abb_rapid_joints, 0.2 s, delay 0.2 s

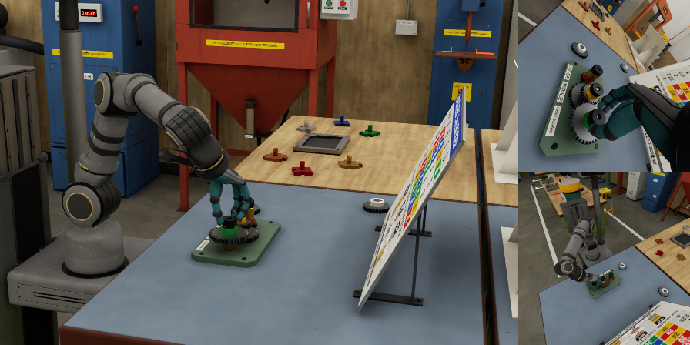R joints 1 14 -41 87 45 91 -106, 424 -138 78, 1 -2 -100, 50 87 -1, 30, tips 13 19 104, 20 61 105, 6 62 105. Torso joints 358. Base. Camera 818 -1370 558, -25 92 -29, 96 27 1
MoveAbsJ [1.4,14.4,-41.2,86.9,44.9,90.9,-105.6], vmax, fine, tool0;
g_MoveTo 30.4;
Set_thumb [12.8,18.5,104.1];
Set_index [20.3,61.2,105.0];
Set_middle [5.8,61.8,105.2];
Set_torso [357.6];
Set_base [0.0,0.0,0.0];

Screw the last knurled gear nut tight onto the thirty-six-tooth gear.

MoveAbsJ [-0.9,13.7,-43.7,88.7,45.7,89.1,-103.9], vmax, fine, tool0;
g_MoveTo 14.5;
Set_thumb [13.7,34.8,100.3];
Set_index [19.3,52.9,104.1];
Set_middle [4.6,53.4,103.2];
Set_base [0.0,-0.2,0.0];
